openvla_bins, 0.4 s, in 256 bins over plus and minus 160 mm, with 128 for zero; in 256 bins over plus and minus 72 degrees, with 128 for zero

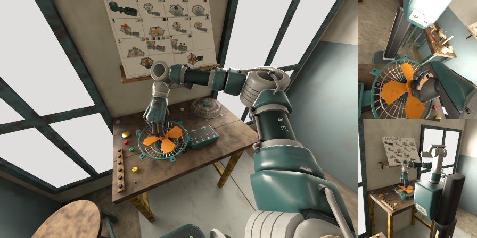R -66 48 487, 3 75 67, -27 65 -71, 19, tips 15 29 124, 24 63 125, 6 63 125, -11 43 56, -22 42 51. Base. Head -21 43. Camera 498, -2 -75 -66

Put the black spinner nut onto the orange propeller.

128 130 129 128 143 142 11 129 126 129 128 128 128 128 128 128 128 128 128 128 128 128 128 128 128 128 128
